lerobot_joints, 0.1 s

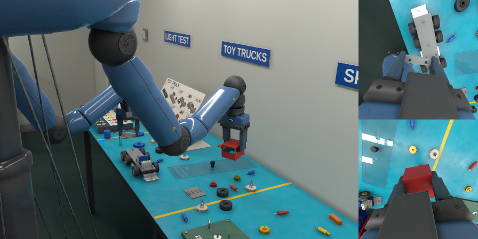R joints 19 28 90 0 -113 -4, 572 -388 169, 9 -4 -100, -26 -97 1, 57. L joints -26 21 99 -13 -113 43, 533 47 157, 18 14 -97, 40 -92 -6, 57. Torso joints 671. Base. Camera -645 -726 668, 86 40 -31, 42 -91 1
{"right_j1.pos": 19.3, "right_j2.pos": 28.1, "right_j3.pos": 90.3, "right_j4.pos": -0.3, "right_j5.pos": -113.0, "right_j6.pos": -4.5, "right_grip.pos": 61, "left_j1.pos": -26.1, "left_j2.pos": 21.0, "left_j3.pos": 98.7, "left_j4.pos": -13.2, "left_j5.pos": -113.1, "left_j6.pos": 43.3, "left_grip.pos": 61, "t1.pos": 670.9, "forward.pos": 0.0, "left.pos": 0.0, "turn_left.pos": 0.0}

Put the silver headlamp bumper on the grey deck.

{"right_j1.pos": 19.2, "right_j2.pos": 28.1, "right_j3.pos": 90.3, "right_j4.pos": -0.3, "right_j5.pos": -113.1, "right_j6.pos": -4.4, "right_grip.pos": 50, "left_j1.pos": -26.1, "left_j2.pos": 21.0, "left_j3.pos": 98.7, "left_j4.pos": -13.2, "left_j5.pos": -113.1, "left_j6.pos": 43.3, "left_grip.pos": 50, "t1.pos": 670.9, "forward.pos": -2.1, "left.pos": -47.8, "turn_left.pos": 3.3}
